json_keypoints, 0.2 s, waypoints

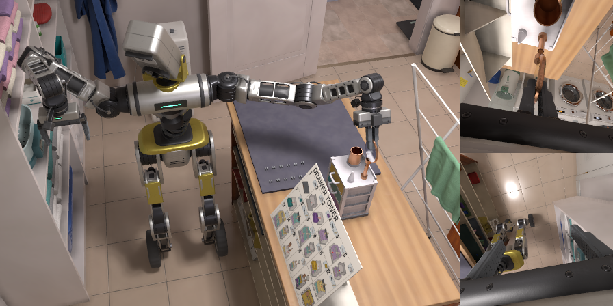R 322 -336 458, 0 0 -100, 0 -100 0, 110. L 447 639 351, 50 0 -87, -2 100 -1, 7. Base. Camera 1493 -46 1547, -67 13 -73, 19 98 -1
{"right": {"points": [322.3, -335.5, 577.6, 322.3, -270.5, 457.6, 322.4, -400.5, 457.6]}, "left": {"points": [387.7, 638.5, 455.3, 447.1, 652.3, 351.0, 447.5, 625.0, 351.3]}, "base": [0.0, 0.0, 0.000]}

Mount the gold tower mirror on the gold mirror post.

{"right": {"points": [322.0, -335.8, 577.4, 322.0, -270.8, 457.4, 322.1, -400.8, 457.4]}, "left": {"points": [387.4, 638.7, 454.3, 447.0, 648.7, 350.1, 447.3, 628.7, 350.3]}, "base": [-0.1, 0.0, 0.000]}
